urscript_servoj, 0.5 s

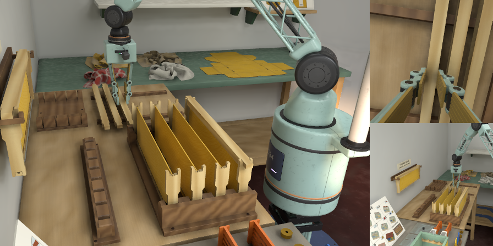R joints 30 39 107 0 35 54, 672 -375 45, 0 0 -100, 99 10 0, 24. Torso joints 57. Base. Camera 743 1097 621, -21 -88 -42, -98 21 4
servoj([0.5288, 0.6738, 1.8647, 0.0016, 0.6042, 0.9398])
rq_move(220)
set_torso([0.057])
set_base([0.000, 0.000, 0.0000])

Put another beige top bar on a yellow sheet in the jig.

servoj([0.5223, 0.5957, 1.8450, 0.0008, 0.7028, 0.9471])
rq_move(255)
set_base([0.000, 0.000, 0.0002])
